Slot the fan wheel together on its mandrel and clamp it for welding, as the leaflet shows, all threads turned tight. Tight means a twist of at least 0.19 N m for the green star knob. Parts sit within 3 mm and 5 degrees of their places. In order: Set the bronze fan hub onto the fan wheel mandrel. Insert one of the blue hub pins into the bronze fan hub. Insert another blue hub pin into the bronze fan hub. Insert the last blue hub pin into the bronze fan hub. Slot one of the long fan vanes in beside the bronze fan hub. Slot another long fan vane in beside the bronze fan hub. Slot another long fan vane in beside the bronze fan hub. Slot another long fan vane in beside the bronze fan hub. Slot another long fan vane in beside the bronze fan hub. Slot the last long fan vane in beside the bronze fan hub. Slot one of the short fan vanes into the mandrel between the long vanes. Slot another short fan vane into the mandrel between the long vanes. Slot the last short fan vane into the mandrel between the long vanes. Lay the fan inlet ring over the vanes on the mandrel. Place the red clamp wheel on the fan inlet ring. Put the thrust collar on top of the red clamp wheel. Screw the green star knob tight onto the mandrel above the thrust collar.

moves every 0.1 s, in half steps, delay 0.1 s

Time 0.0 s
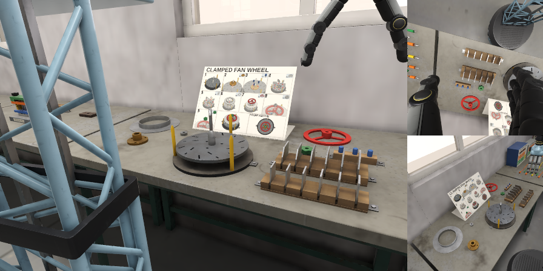C520 R576512395499600500405499530152t500408676i530590678m500590678r470590678e526346356

hold
B495500500
B482500500
B465500500
B453500501
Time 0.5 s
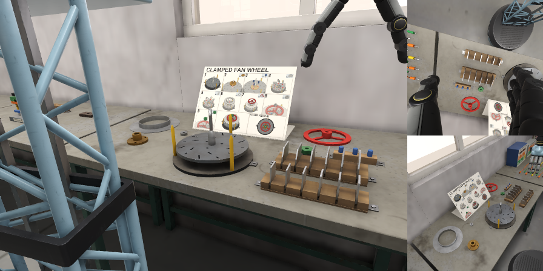C520 R574512389499600499405499530152t500408676i530590678m500590678r470590678e524346350

B450500501
B457500501
B472500500
hold
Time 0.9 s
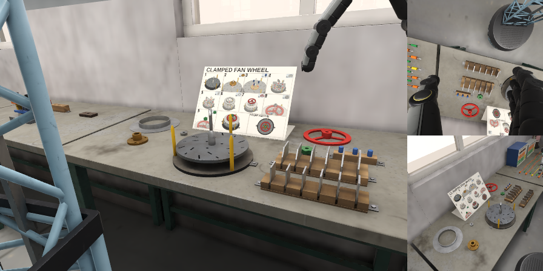C520 R569512371499600500405499530152t500408676i530590678m500590678r470590678e518346334

hold
hold
hold
hold
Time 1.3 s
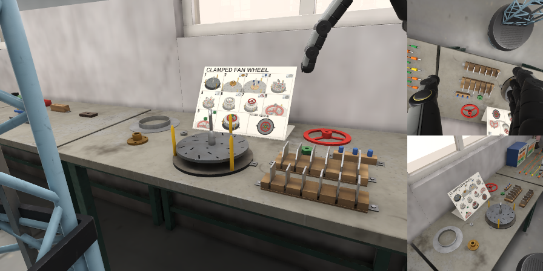C520 R569512372499600500405499530152t500408676i530590678m500590678r470590678e518346334

R500500500
R500508504e500508500
R499516502e500516500
R498526499e500526500
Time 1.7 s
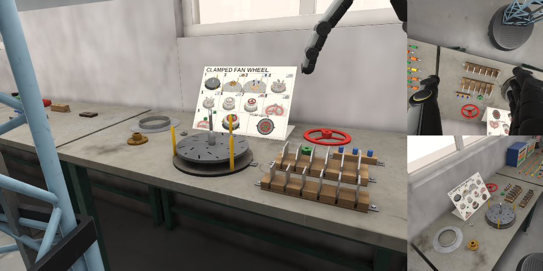C520 R569514372499600500405499530152t500408676i530590678m500590678r470590678e518348334

R501534498e500534500
R500546500e502544501
R500552500e503550502
R500554500e503550502
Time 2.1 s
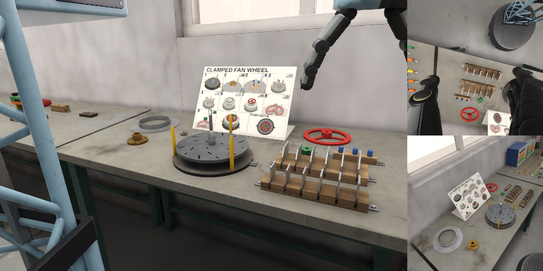C520 R569523372499600500405499530152t500408676i530590678m500590678r470590678e519356334

R500550500e502548501
R499546502e500546500
R499544502e498544499
R500544500e498544499
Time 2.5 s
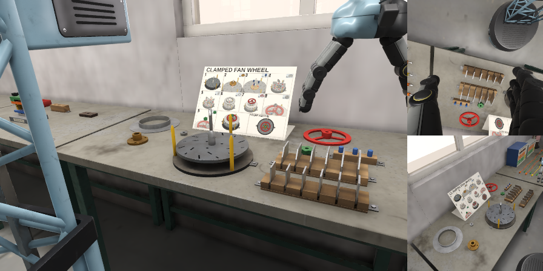C520 R569533372499600500405499530152t500408676i530590678m500590678r470590678e519366334

R500544500e500544500
R500542500e500542500
R498540499e498542499
R498544499e500544500
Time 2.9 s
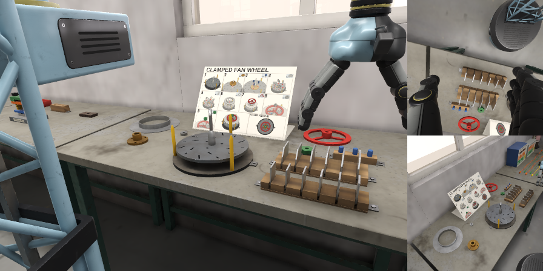C520 R569542372499600500405499530152t500408676i530590678m500590678r470590678e519375334

R500546500e502546501
R500544500e500544500
R500544500e500544500
R498540499e498542499
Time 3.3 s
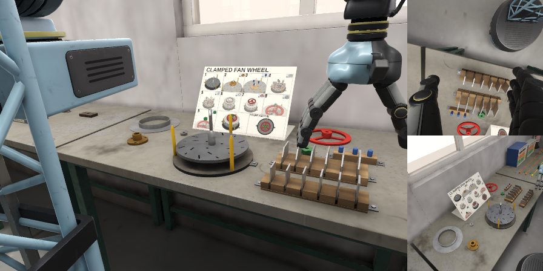C520 R569551372499600500405499530152t500408676i530590678m500590678r470590678e519384334

R500542500e500542500
R500542500e500542500
R499542502e500542500
R499540502e497542501
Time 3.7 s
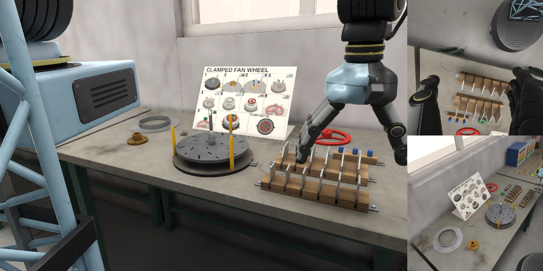C520 R569560372499600500405499530152t500408676i530590678m500590678r470590678e519393334

R500542500e497544501
R500546500e500546500
R500546500e500546500
R500542500e498544499
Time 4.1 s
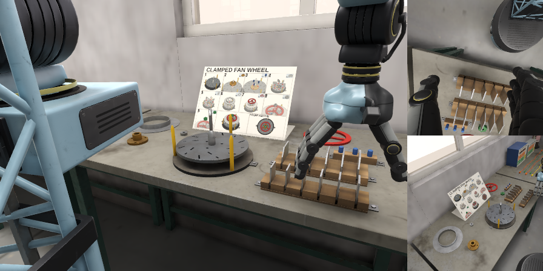C520 R569569372499600500405499530152t500408676i530590678m500590678r470590678e519402334

R500534500e492540498
R500526500e492530498
R500516500e497518498
hold
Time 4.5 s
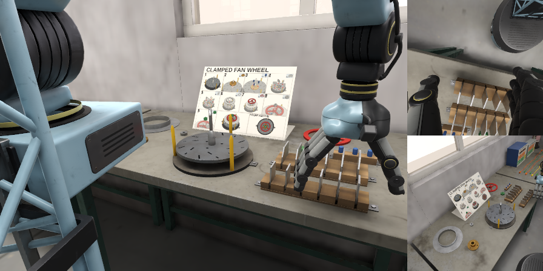C520 R569574372499600500405499530152t500408676i530590678m500590678r470590678e518408334

hold
hold
Ri500504499r500504499
Ri500514494r500514494
Ri500522488r500522488
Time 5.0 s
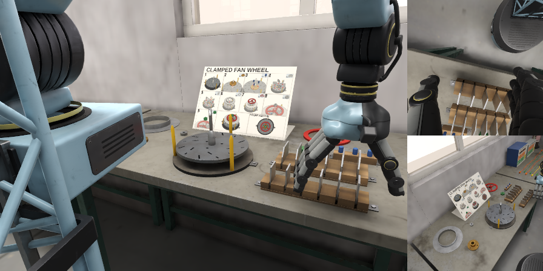C520 R569575372499600500405499530152t500408676i530595677m500590678r470595677e518409334

Ri500521488r500521488
Ri500516489r500516489
Ri500514489r500514489
Ri500506495r500506495
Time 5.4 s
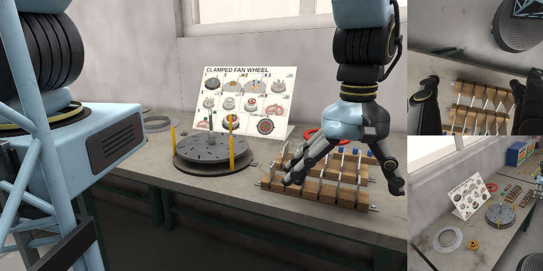C520 R569575372499600500405499530152t500407676i530616665m500590678r470616665e518409334

hold
Rt500501500i500508493r500508493
R491498507t500504500m500496500
R481496517t500507500m500493500
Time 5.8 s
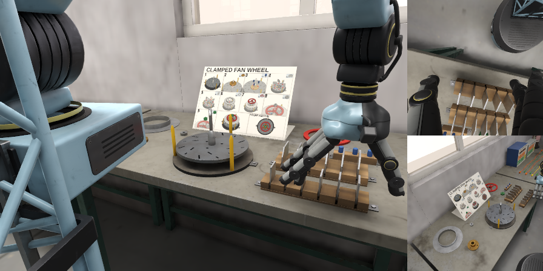C520 R568575372499600500405499530152t500409676i530621660m500589678r470621660e518408334

R459492538t500510500m500490500
R436488560t500511500m500490500
R419482577t500510499m500489499
R407480586t500508499m500489499
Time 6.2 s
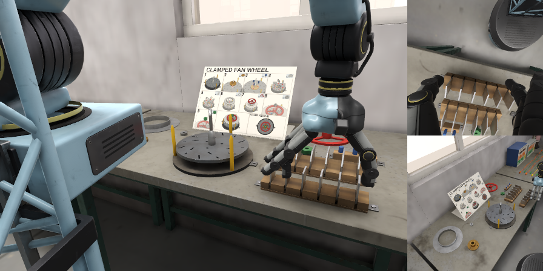C520 R557572383500600500405500530132t500421676i530622659m500576679r470622659e514403343

R403480589t500507500m500490500
R402480590t500506500m500490500
R405478590t500507500m500489500
R405476590502502501500t500507500m500488500
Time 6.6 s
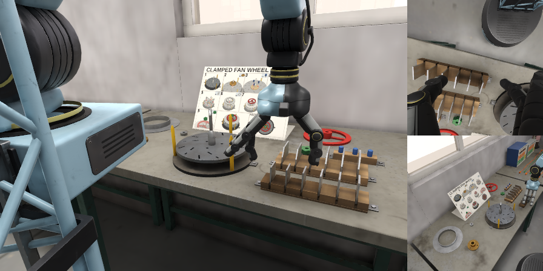C520 R537568401500600499405500530112t500428676i530622659m500564678r470622659e504396357

R403476589t500508500m500488500
R401478588t500508500m500488500
R403480589t500509500m500488500
R403482589501502503500t500509500m500489500
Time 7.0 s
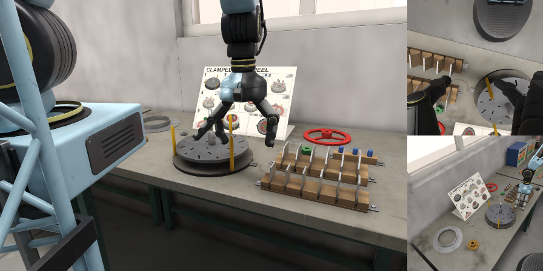C520 R517563419500600500405500531090t500436676i530623659m500550678r470622659e494392370

R405484590t500509500m500495500
R404488592t500509500m500496500
R404492592t500509500
R404496592502502501500t500509500
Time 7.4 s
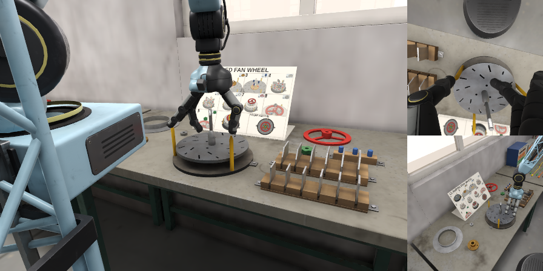C520 R498560438500600500405500532074t500446676i530623659m500543678r470623659e486390382

R405500593t500505500
R405504593t500505499i500501499m500490498r500501499
R404510594t500501500i500502498m500499500r500502498
R405516593t500504499m500501500
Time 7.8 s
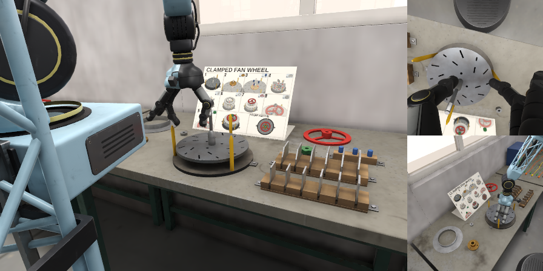C520 R478561457500600500406500534063t500452676i530622660m500538677r470622660e479393397

R407522594500502500500t500504500i500504497r500504497e478532580
R408526592e476536583
R411530591502502501500t500502500i500503497r500503497e470540585
R409532590i500501499r500501499
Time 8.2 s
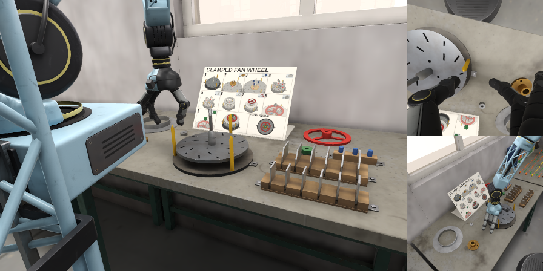C520 R459566476500600499406501535064t500455676i530625657m500542678r470625657e473400414

R407536589
R407536589502500501500
R407536586
R408536585502502501500
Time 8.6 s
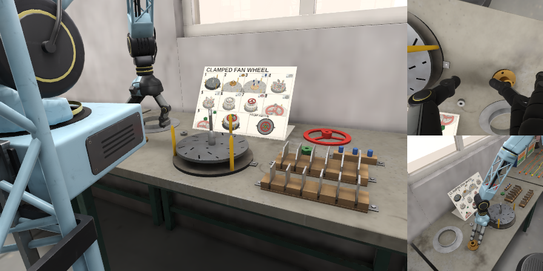C520 R441574494500600499406500535064t500455676i530625657m500542678r470625657e464410431

R411536579
R420536571
R443532550
R469528528
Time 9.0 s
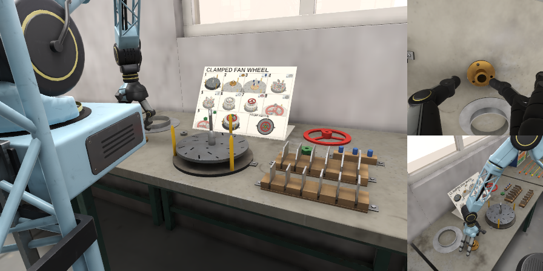C520 R424581508500600499407500536064t500455676i530625657m500542678r470625657e455421444

R489518510
hold
hold
hold
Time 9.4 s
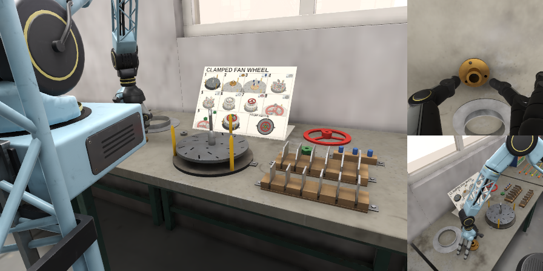C520 R423584510500600500407500536064t500455676i530625657m500542678r470625657e454423446

R503510499
R503520499t500504500m500496500
R504526498t500505500m500495500
R504526498
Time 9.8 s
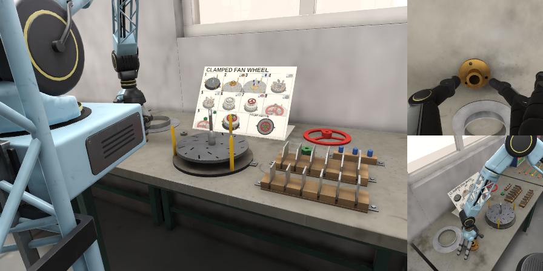C520 R423587509500600500407500536059t500457676i530625657m500540678r470625657e454424447

R503522499t500505500m500495500
R500518500t500505500m500495500
Rt500505500
Rt500505500m500495500
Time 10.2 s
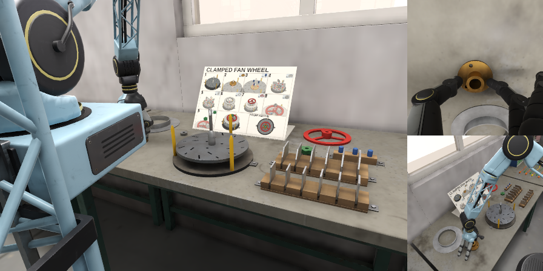C520 R423591509500600500407500536049t500462676i530625657m500534678r470625657e453427449

Rt500505500m500495500
R500500500t500505500
Rt500505500m500496500
Rt500505500m500496500
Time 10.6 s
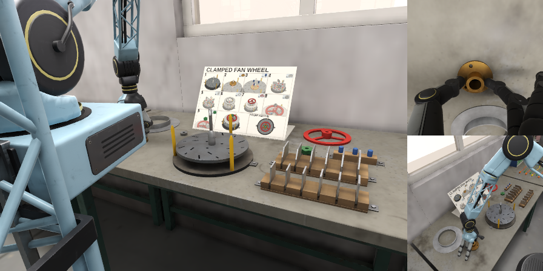C520 R423591509500600500407500536039t500467676i530625657m500530678r470625657e453427449

Rt500505500m500496500
Rt500505500m500496500
Rt500503499m500495499
Rt500510497i500494505m500483495r500494505
Rt500518493i500493506m500472489r500493506
